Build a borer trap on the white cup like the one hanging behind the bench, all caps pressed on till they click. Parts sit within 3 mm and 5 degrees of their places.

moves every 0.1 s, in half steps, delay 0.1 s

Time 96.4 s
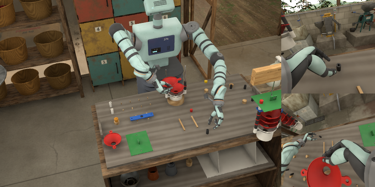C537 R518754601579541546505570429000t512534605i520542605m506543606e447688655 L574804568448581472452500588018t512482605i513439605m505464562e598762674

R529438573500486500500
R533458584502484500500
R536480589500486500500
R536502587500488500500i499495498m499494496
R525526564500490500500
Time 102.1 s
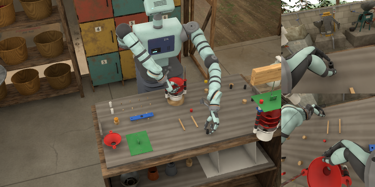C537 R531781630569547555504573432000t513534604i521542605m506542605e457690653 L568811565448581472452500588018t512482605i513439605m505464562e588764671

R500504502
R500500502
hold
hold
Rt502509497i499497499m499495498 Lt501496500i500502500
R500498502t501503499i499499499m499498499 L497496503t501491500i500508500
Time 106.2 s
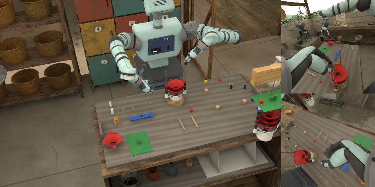C537 R491749596535548581536573442018t513524605i520554605m505555605e444704645 L545743645450581530551500586003t513472605i514449605m506464556e629737697

L497500503
L498498501t501495499
hold
hold
hold
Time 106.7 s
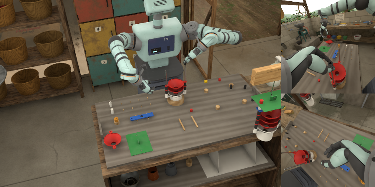C537 R491749596535548581536573442018t513524605i520554605m505555605e444704645 L544744646450581531552500585003t513472605i514449605m506464556e629738697

L500498502
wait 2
L500498500
hold
L500500500
L500504502
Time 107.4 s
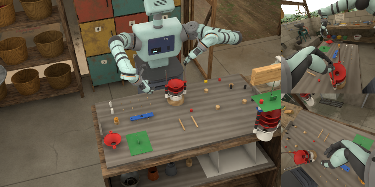C537 R491749596535548581536573442018t513524605i520554605m505555605e444704645 L544744645450581531552500585003t513472605i514449605m506464556e629738697

L500506502
L500508502
L500510502
L500512502
L499516504
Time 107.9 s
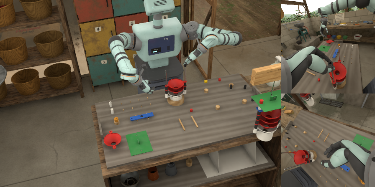C537 R491749596535548581536573442018t513524605i520554605m505555605e444704645 L545747645450581531552500585003t513472605i514449605m506464556e629740698

L499524504
L500534502
L500548502
L500566502
L500578502
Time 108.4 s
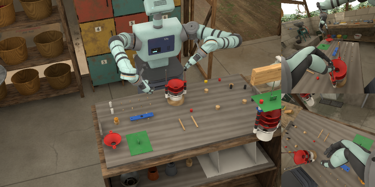C537 R491749596535548581536573442018t513524605i520554605m505555605e444704645 L545756645450581531552500585003t513472605i514449605m506464556e630745699

L500570502
L500556502
L500536502
L499520504
hold
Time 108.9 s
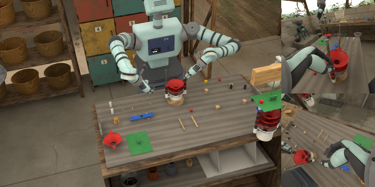C537 R491749596535548581536573442018t513524605i520554605m505555605e444704645 L545774645450581531552500585003t513472605i514449605m506464556e630755701

L500500502
hold
hold
Lt501496499i500503499
L498498501t500499500i500501500
Lt500501500i500499500
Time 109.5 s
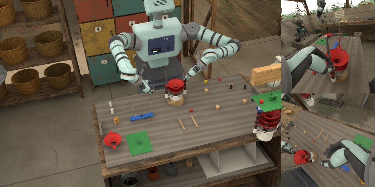C537 R491749596535548581536573442018t513524605i520554605m505555605e444704645 L545775645450581531552500585003t513472605i514449605m506464556e630756702

L500496502t500501500i500499500
L502494500t500502500i500498500
L504494499t500503500i500497500
L509492496t500506500i500494500m500500501
L516488492t500507500i500493500m500500502
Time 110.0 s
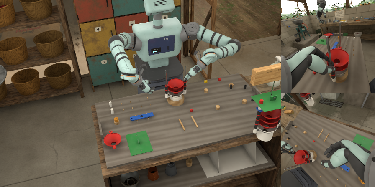C537 R491749596535548581536573442018t513524605i520554605m505555605e444704645 L545775645450581531552500585007t513475605i513446605m506464556e630756702

L534484488m500500505
L553486486500502500500
L574502500500504500500m500500504
L593520517500508500500
L599528524500510500500
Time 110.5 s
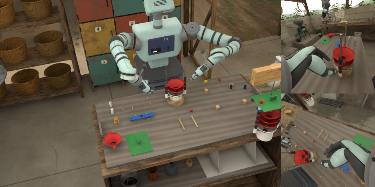C537 R491749596535548581536573442018t513524605i520554605m505555605e444704645 L555772642451581531553500585017t513482605i513440605m506464561e633754706

L599530526500510500500
L598534528500510500500
L599534526500510500500
L597534526500510498500
L597534526500510498500
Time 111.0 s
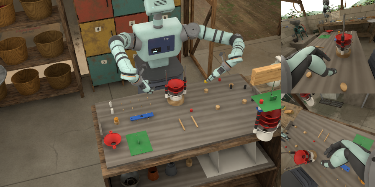C537 R491749596535548581536573442018t513524605i520554605m505555605e444704645 L582781648453581535560501580018t513482605i513439605m506464562e638756721

L597538526500510500500
L595540525500510500500
L593546525500510498500
L587550524500510498500
L575548521500510498500
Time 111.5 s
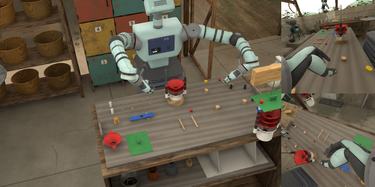C537 R491749596535548581536573442018t513524605i520554605m505555605e444704645 L609792655455581539567501574018t513482605i513439605m506464562e639758726

L559542519500508498500
L542532514502506499500e489524479
L527520509
L511510505501502496500
L501500502
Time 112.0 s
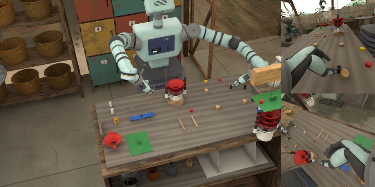C537 R491749596535548581536573442018t513524605i520554605m505555605e444704645 L628804659458580542572501570018t513482605i513439605m506464562e637763723

hold
hold
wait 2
L496494501
hold
hold
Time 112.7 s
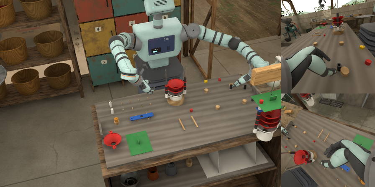C537 R491749596535548581536573442018t513524605i520554605m505555605e444704645 L628804659459581542572500569018t513482605i513439605m506464562e637763723

hold
L492502506
L489508512
L487514517
L485516521500502500500
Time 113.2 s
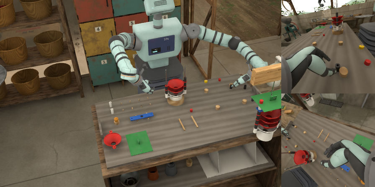C537 R491749596535548581536573442018t513524605i520554605m505555605e444704645 L627806661459581542572500569018t513482605i513439605m506464562e638763724

L483514518
L486512515
L489508512
L491508510i499500500
Lt501500500
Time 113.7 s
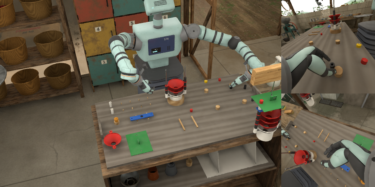C537 R491749596535548581536573442018t513524605i520554605m505555605e445704645 L624809664460581543573500568017t512482605i513439605m506464562e638765728

hold
L492508508
hold
Lt501498500i500503500
L489512510t501492500i500509500
L489514512t501489500i501512500
L489514512i501506500
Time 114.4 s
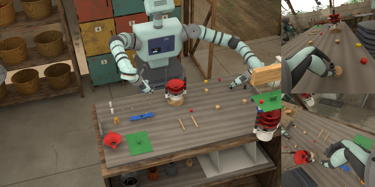C537 R491749596535548581536573442018t513524605i520554605m505555605e444704645 L624809664461581543573499568015t511481604i512444606m506464562e638765728

L487516509499498504500t502493500i500502499
Lt503493498i501506498m500500499
Lt503492498i501507498m500500497
L487516509
Lm500500497
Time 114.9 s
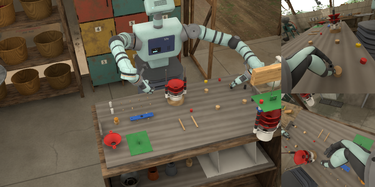C537 R491749596535548581536573442018t513524605i520554605m505555605e445704645 L624809665461581543573499568009t511480604i514453604m506464561e638765729

Lm500500497
Li500501500
Lm500500498
L487514509
L487506509
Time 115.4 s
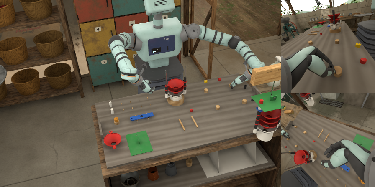C537 R491749596535548581536573442018t513524605i520554605m505555605e444704645 L624809665461581543573499568008t511480604i514454604m506463557e638765729

L485494509
L480474505
L475450500i500502499m500499499
L457432491500502502500t501496500i501504499
L436428484500506502500t500496500
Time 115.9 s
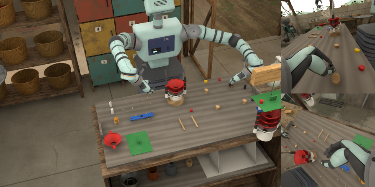C537 R491748596535548581536573442018t513524605i520554605m505555605e444704645 L621803665460581543573500569006t512476604i514452605m506463556e639762731

L426426482500506502500t499496499
L424426481500504502500t499495499i500506498
L424426481500504502500
L422426483500506502500
L422428483500506502500
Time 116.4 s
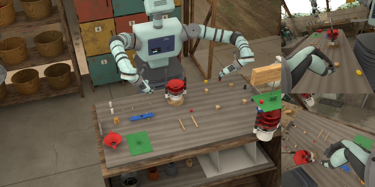C537 R491749596535548581536573442018t513524605i520554605m505555605e445704645 L600782659462581545577500564006t511477604i514453605m506462556e640756726

L422430483500506502500
L418432482500506502500
L417436479500506500500
L415440479500506500500
L412442480500506502500
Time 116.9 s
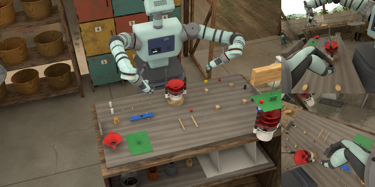C537 R491749596535548581536573442018t513524605i520554605m505555605e445704645 L578764654465581547581500559006t511477604i514453605m506462556e637751713

L414442481500508502500
L414440481500508502500
L414440481500508502500
L414442481500506500500
L412442480498506500500
